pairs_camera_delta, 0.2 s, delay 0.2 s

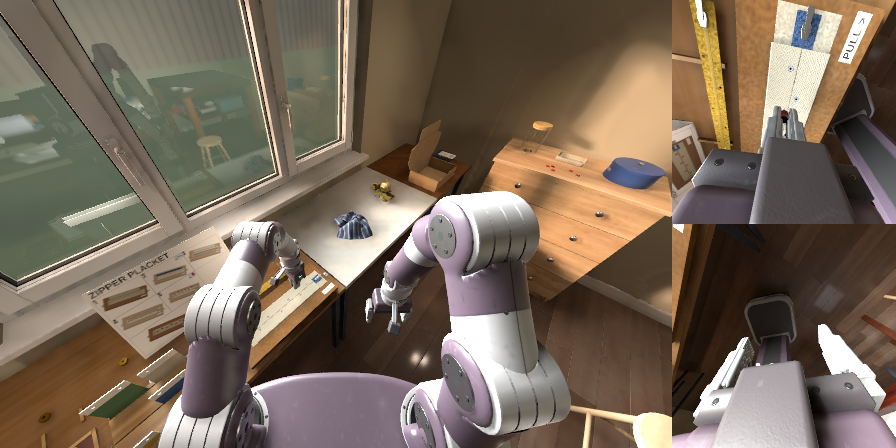R 150 276 670, 0 72 69, 100 -1 1, 94. L -166 244 913, -2 73 69, 72 49 -50, 10. Base. Camera 902, 0 -72 -69

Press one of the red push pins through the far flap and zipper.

R: position x=+0 y=+0 z=+0 rotation rx=-0.1 ry=+0.0 rz=+0.0 | L: position x=+38 y=-11 z=+41 rotation rx=+0.3 ry=+0.2 rz=-0.2 grip=-10 | base forward=+0 left=+0 turn_left=+0.0
